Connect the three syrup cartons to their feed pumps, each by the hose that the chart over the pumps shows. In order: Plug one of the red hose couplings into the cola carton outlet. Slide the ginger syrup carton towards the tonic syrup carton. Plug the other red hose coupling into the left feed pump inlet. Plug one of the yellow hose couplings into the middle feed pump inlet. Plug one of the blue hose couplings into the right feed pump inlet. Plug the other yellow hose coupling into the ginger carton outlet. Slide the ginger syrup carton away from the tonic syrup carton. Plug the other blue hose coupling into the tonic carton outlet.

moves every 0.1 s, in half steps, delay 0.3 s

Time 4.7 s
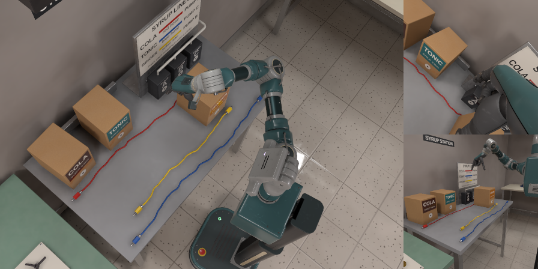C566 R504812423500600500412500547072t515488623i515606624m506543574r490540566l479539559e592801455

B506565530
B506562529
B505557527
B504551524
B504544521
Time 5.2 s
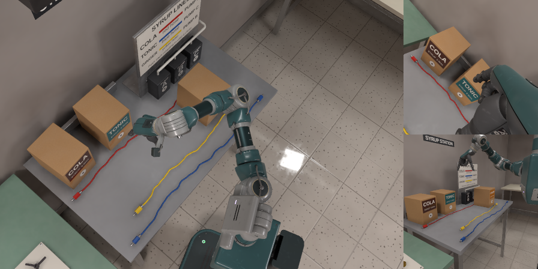C566 R474812380500600500407500536072t515488623i515606624m506543574r490540566l479539559e557801422

R504498500 B504537517
B503529514
B502521510
B501512505
hold
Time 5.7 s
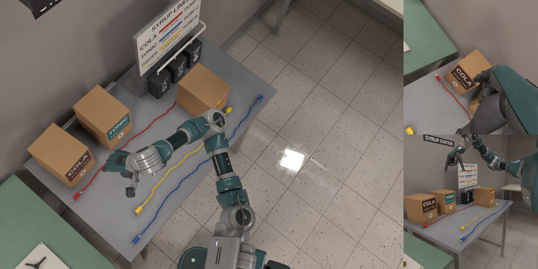C566 R456812349500600500404500528072t515488623i515606624m506543574r490540566l479539559e535801397

hold
hold
hold
hold
hold
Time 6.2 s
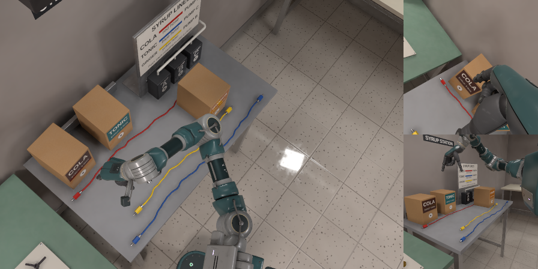C566 R454812345500600500404500527072t515488623i515606624m506543574r490540566l479539559e530801391

hold
hold
R496512498498508500500t500502500i500499500
R486528498494516503500t500507502i500493502
R478542498492526503500t500512501i500488501
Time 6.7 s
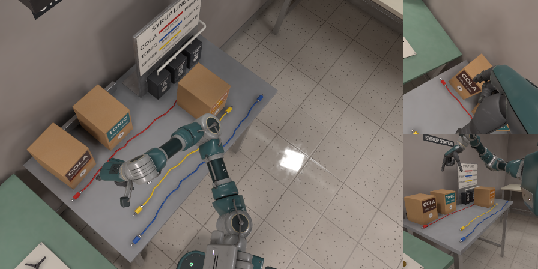C566 R453812344500600500404500527072t515488623i515606624m506543574r490540566l479539559e530801390

R474552501490532505500t500515501i500485501
R474556501490534505500i500488500
R474556501490534505500t500510500i500488500
R474554501493534507500t500511500i500488500
R474554501493534509500t500511500i500488500
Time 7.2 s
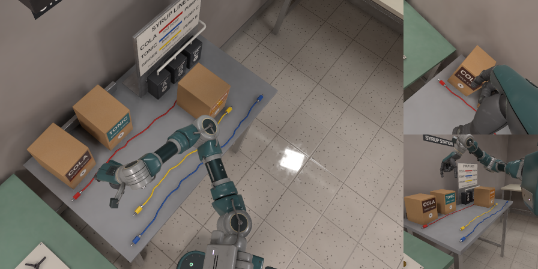C566 R448823344497600493411500546049t515503625i515590625m506543574r490540566l479539559e528804390

R476552503493534509500t500510500i500495500
R476554503493534509500t500499500
R476552501493534509500t500510498i501486497m500500499r500501499l500500499
R476552501493534509500t500501500i500497500m500500501r500501500l500500501
R476552501495534511500t500508499i500494499m500501500l500500501
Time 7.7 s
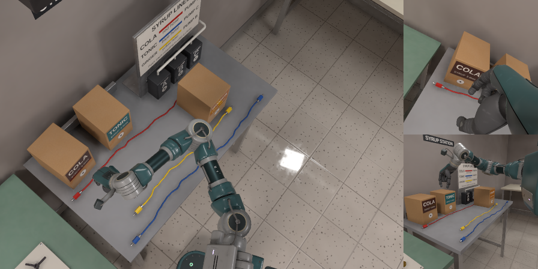C566 R440838345487598488431500572026t515518625i515575626m506543574r490540566l479539559e523811389

R476552501495536511500t500499500i499505501m500500501r500500501
R476552501495534511500
R478552500497534512500
R478552502497534512500
R478550500497534512500
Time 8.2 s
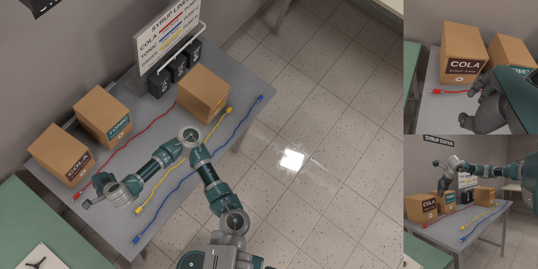C566 R431854346473595488461500592020t515522624i515571625m506543574r490540566l479539560e515819385

R478552500499534510500e470518479
R478552500499534510500e465506476
R478550500501534512500e463494476
R478550500501534512500e459492470
R478548500501534512500e458492468
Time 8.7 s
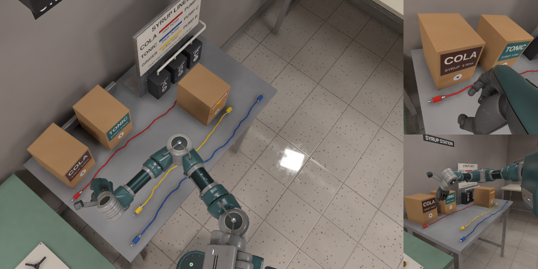C566 R425867348462592496489500599022t515521624i515572625m506543574r490540566l479539560e509825381

R478550500501534512500e458498464
R478550500503534512500e457510458
R480550500503534512500e457508456
R480550500503534512500e459518452
R478548500505534511500e460522448
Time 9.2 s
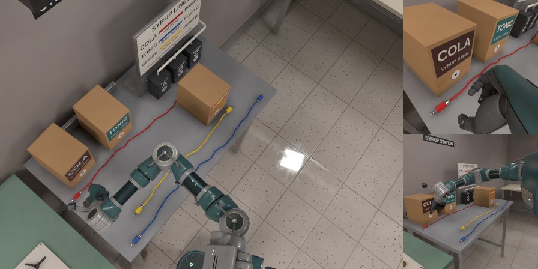C566 R418881349452587511522500598022t515521624i515572625m506543574r490540566l479539560e498824372

R480550500505534511500e459524442
R480550500507534509500
R484540500505528508500
R490530497505520506500
R496514498502510504500
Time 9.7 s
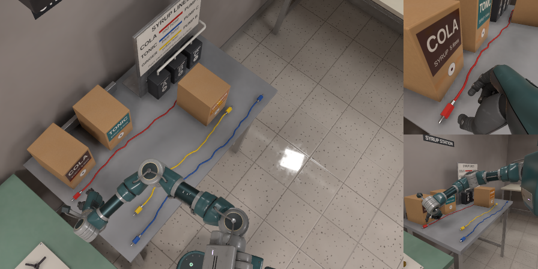C566 R412895351450581530552500585022t515521624i515572625m506543574r490540566l479539560e486828359

hold
hold
hold
hold
hold
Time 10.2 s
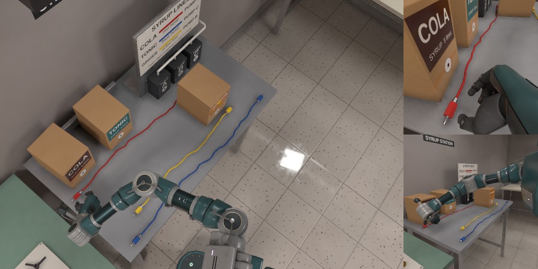C566 R409901351452579539563500578022t515521624i515572625m506543574r490540566l479539560e482834350

R502498496
hold
R502498496
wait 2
R502498498
R492502505
R476510519
R463516530
R461518530
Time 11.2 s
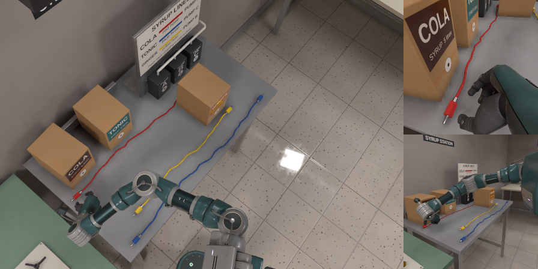C566 R409901351452579538562500578022t515521624i515572625m506543574r490540566l479539560e482834350

R469520526
R480524518
R489524509
R498524502
R505518493
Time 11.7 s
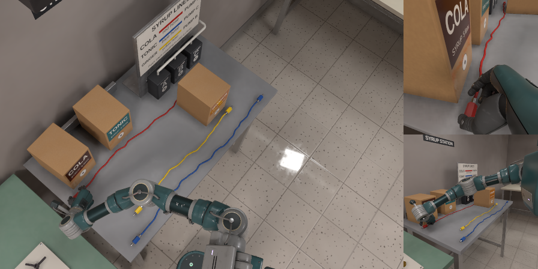C566 R400906358452579538563500578022t515521624i515572625m506543574r490540566l479539560e480837342

R517508486
R528502479
R537500474t499500500
R541500467
R542502465
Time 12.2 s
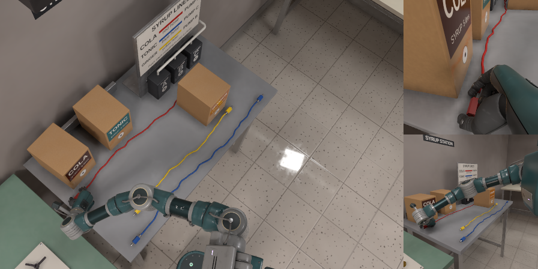C566 R401911358452579538562500578022t516521624i515572625m506543574r490540566l479539560e479840339

R539502470t498501501
R531502474i499501500
R522502483
Rt497500500
R506502495
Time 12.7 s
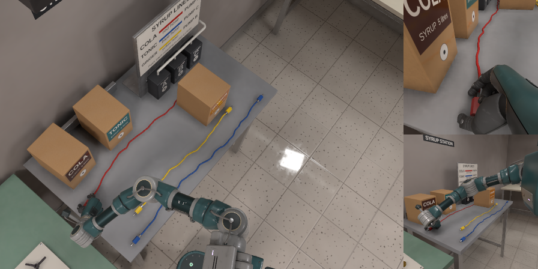C566 R411911350451578539562500578021t516522625i515572625m506543574r490540566l479539560e483840347

hold
Rt496499499
hold
R502492498
R498474500
R496454504500490500500t499498500i500501500
R499442508500476500500t501499500
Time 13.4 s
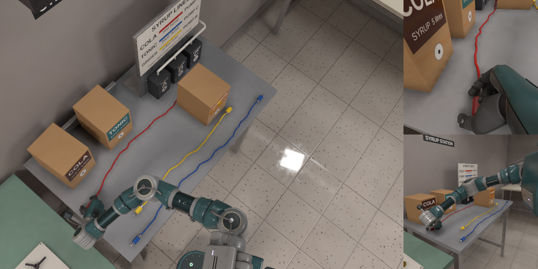C566 R412911349451579539562500578021t516521624i515573625m506543574r490540566l479539560e483840348

R505446510500468500500t502499500
R509460509500464500500
R509472507500464500500
R509476505500464500500
R508478503500462500500
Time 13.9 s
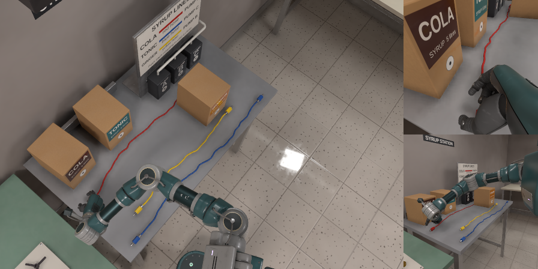C566 R412900351447579530550500587023t514520624i515574625m506543574r490540566l479539560e486831357

R509480505500462500500
R509484507498462500500
R509488507498464500500
R509490505500464500500
R509492505500462500500
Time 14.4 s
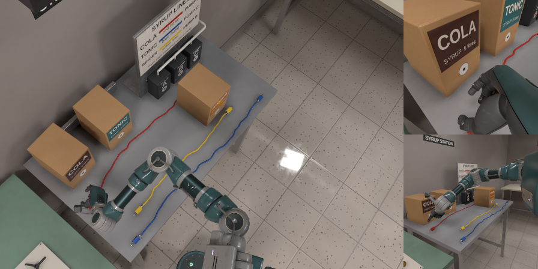C566 R413893352439579510517500599024t515520624i515574625m506543574r490540566l479539560e496823371

R507494507500462500500
R509498507498462500500
R509500505498462500500
R507502505500464500500
R507504505500464500500
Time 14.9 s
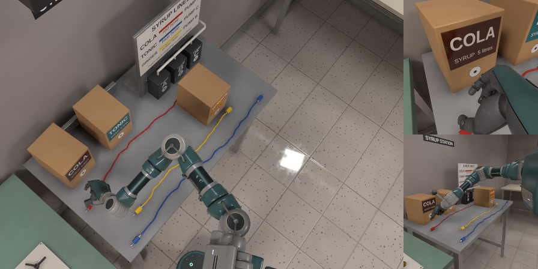C566 R415891354440579485478501597024t515520624i515574625m506543574r490540566l479539560e510818383

R507506505500462498500
R507510507500462498500
R507512507498464500500
R507516505498462500500e529516511
R505518506500462500500e521516508
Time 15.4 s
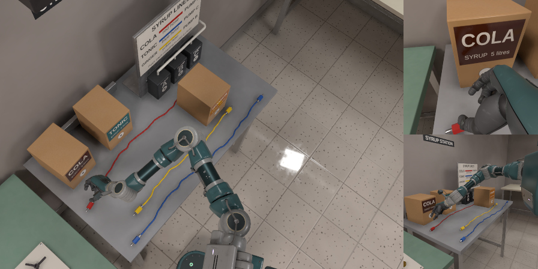C566 R417892355449579467448502585024t515520624i515574625m506543574r490540566l479539560e519817387

R507522505500464500500e508508503
R504524504500464498500e492498497
R502520502500466500500e479484492
R502516500500472502500
R504510502500484500500
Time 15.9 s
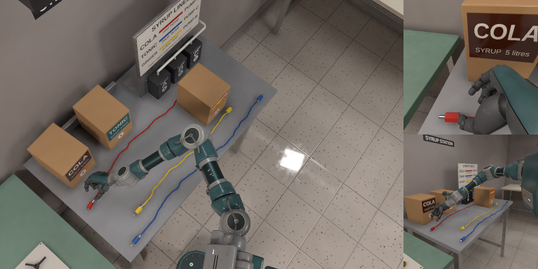C566 R419898356466579449420503559024t515520624i515574625m506543574r490540566l479539560e524818389

R502502500500494500500
R504500498500498500500
hold
hold
R494512485i500499500
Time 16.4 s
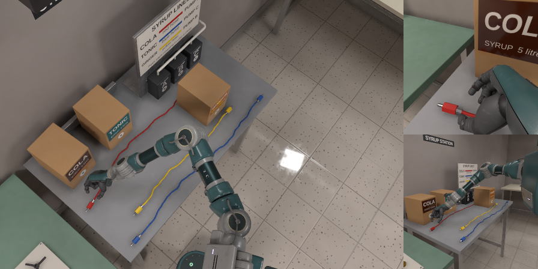C566 R420902357475579444410503544024t515520624i515574625m506543574r490540566l479539560e519814387

R489526473t501509499i501491499m500500499r500500499l500500499
R489532469t500502500i500498500m500501500
R491530473t501507499i501493499
R496528480t501517496i502482495m500500497r500500497l500500498
R499524488t500502500i500496500m500499500r499500500l501500500
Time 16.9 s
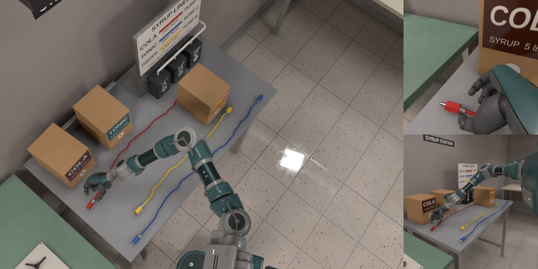C566 R419904354475579444410503544020t515522624i515571625m506543574r490540566l479539560e518818387

R501514492t499493502i499508502m500500501r500500501l500500501
Rt499490502i499512502r500500502
R502504498i498511501
Rt499502500i498502501
Rt499506500i499499501
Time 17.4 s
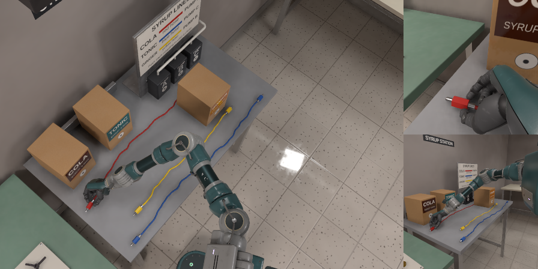C566 R417911350475579444410503544011t516528624i516563624m506543574r490540565l479539559e517826385

Ri500498501
Rt500505500i500496500
Rt500504500i499496500
Rt500504500i499495500
Rt500501500i499499500
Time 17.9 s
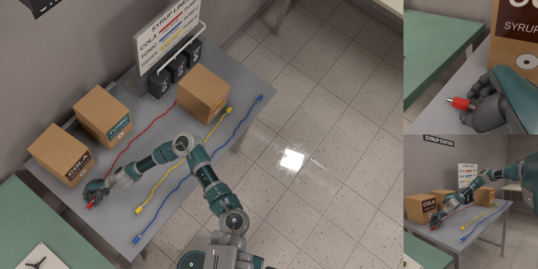C566 R416910350475579444410503544011t515528624i516565625m506544574r490540566l478539560e517826385

Rt501512496i502487495m500500498r500500499l501500499
Rt503525490i505475489m500500497r500500497l501500497
Rt504533485i506467484m500500497
Ri502470485m500500497r500500497l501500497
Rm500500497r500500497
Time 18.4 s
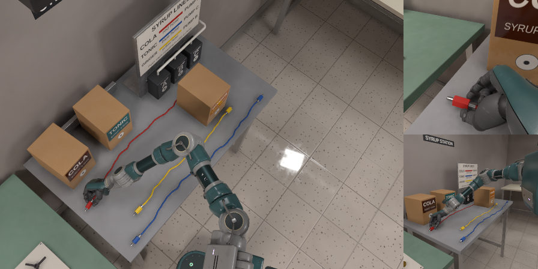C566 R416910350474579444410503544007t515531624i515563625m506544574r490540566l479539559e517826385

Rm500500497r500500497l500500498
Rt505531485m500500497r500500497l500500498
hold
R504502500i505471486m500500497r500501497l500501498
R504488500500502500500
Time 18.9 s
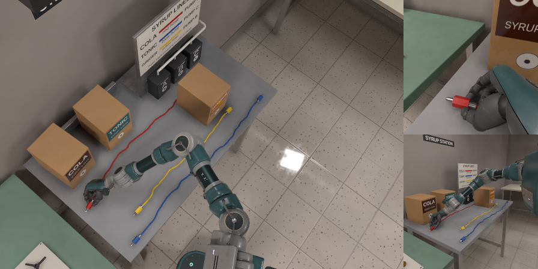C566 R417911350475579443410503544004t515533624i516560624m506544569r490540561l479539555e517826385

R504472500500506498500m500500497l500501498
R506462499498518496500t505528488i505474488m500501498r499501499
R508466501497532494500t504521493i503481493m500501498r499501498
R511476505497536494500t503513496i502488496m500501498l500501499
R509484505495536494500r500501499
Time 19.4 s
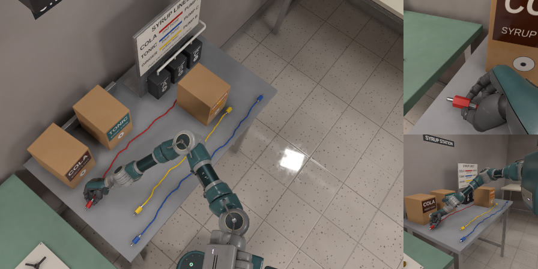C566 R417906350473579444413505550004t514533623i516560624m506544564r490541557l479541552e519824387

R507490505495538494500r500502499
R506492503495538494500m500500501
R508492503495536494500r500501500
R508492503495536494500t503515495i502488496
R506492503495538494500
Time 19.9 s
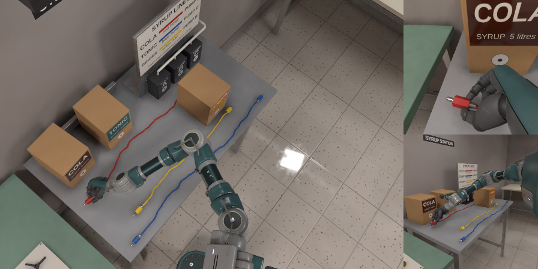C566 R418902353460579453434511574006t515532624i516561625m507545562r490543555l478542551e524829388

R508492503495538492500
R507492505495536494500e483498494
R507494505494536497500
R509494505494536497500
R509494505494536497500
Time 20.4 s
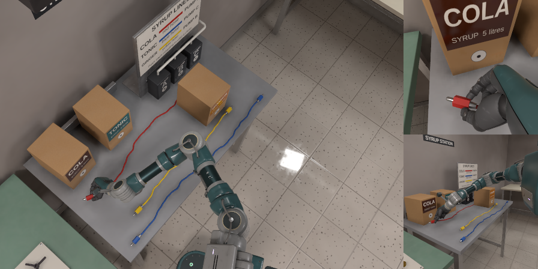C566 R420900355449579466468519593005t515533624i516561625m507545563r490543556l478542551e522831386

R507494507492538499500
R507496507492538499500
R507494509494536499500
R505494511494536501500
R506496513492536501500
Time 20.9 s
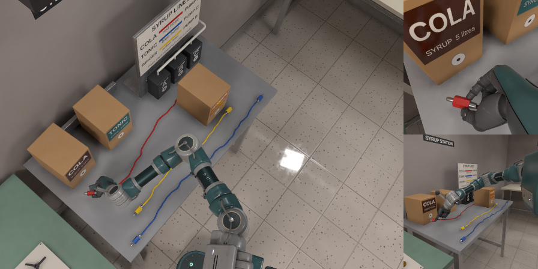C566 R421899358441578480502527596005t515533624i516561625m507545563r490543556l478542551e518833384

R506496515492538501500
R506496517492538503500
R504496522492536503500
R503498530494536503500
R500500534494534503500
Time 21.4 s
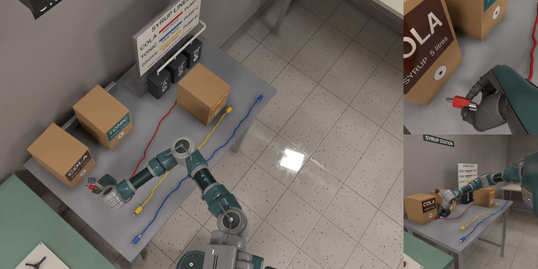C566 R422898363436577494532533589005t514533624i516561625m507545563r490543556l478542551e515834382

R489504529496520502500
R480506520
R485504510
hold
hold
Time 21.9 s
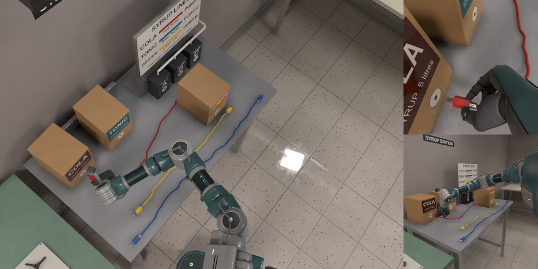C566 R421899372435575507552539576005t514533624i516561625m507545563r490543556l478542551e512836380

hold
R496498498
R492500497
R490500499500502500500
R490498503t505514495
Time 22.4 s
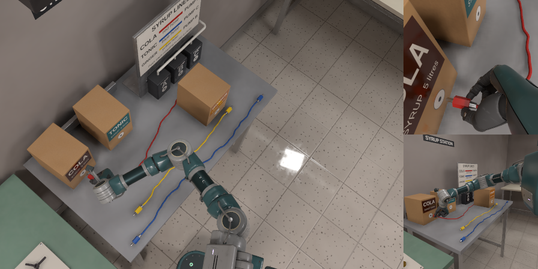C566 R419899373435575507552539576005t514533624i516561625m507545563r490543556l478542551e511836380

R490498505
R490498505502502502500
R490498501502506502500
R490498499502508502500
R486498500502506502500t503517494i502484494
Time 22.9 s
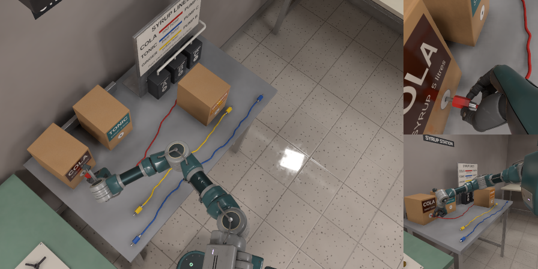C566 R416899374435575507553539576005t515533624i516561625m507545563r490543556l478542551e509836378

R484498502500504502500t504520493i503480493
R486496504500502502500t505523491i504477491
Rt504525490i505473488
Rt504526488i506469485
Rt504527487i507468484
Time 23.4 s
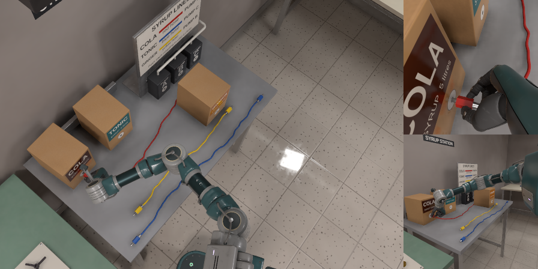C566 R413899375434575511556538573003t516536623i515562625m507545563r490543556l478542551e505837375

Ri506468484
R502498496
R500498496t502520492i505475489m500500499
R491494493t501516494i504478491
R479490490t502519492i505475489
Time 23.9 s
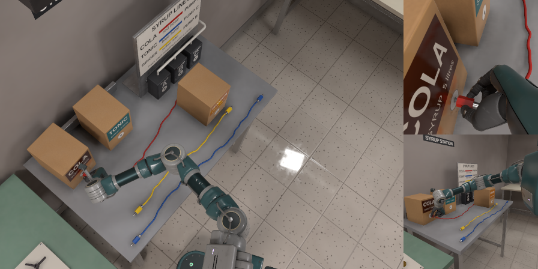C566 R412899375434574512556538573003t517536623i515562625m507545563r490543556l478542551e505837375

R473490493t503524489i506469486m500500501
R470490499t504527487i508464482
R470492503t505532483i508460479
R472494505t507535480i510456474
Rt508536477i511451469
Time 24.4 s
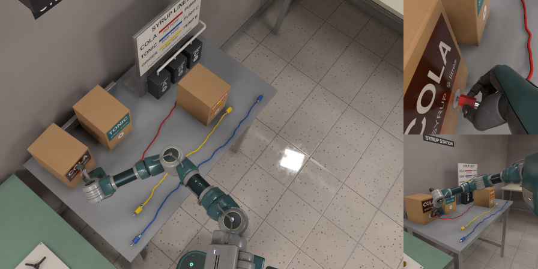C566 R411899375435575512557538573001t514538622i515565625m507545562r490543556l478542551e503837374

hold
Rt508530481
Rt507526484i512444468
R490494501
R478492502
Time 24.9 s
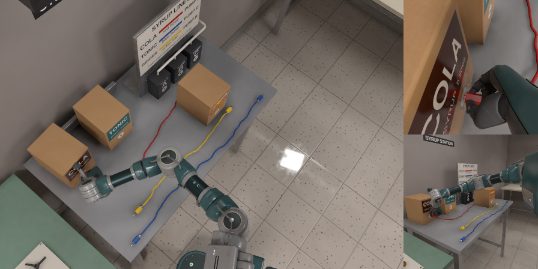C566 R407898375435575512557538573000t514548618i514573625m507545563r490543556l478542551e501836372

R468488505
R468488505t508526483i512444470
hold
hold
hold
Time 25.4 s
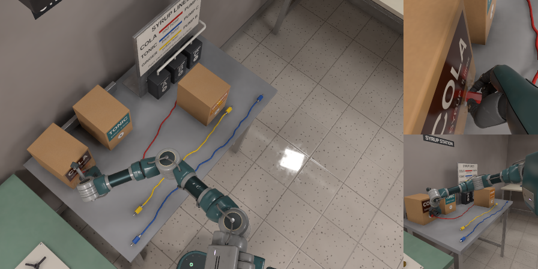C566 R406898376435575512558538573000t512550617i514576625m507545563r490543556l478542551e499836370

hold
R496494500
R504496500t506518489i509453482
R511500505t502507497i503483498
R515504510t499500499i500501500
R511504509t499502499i499504500
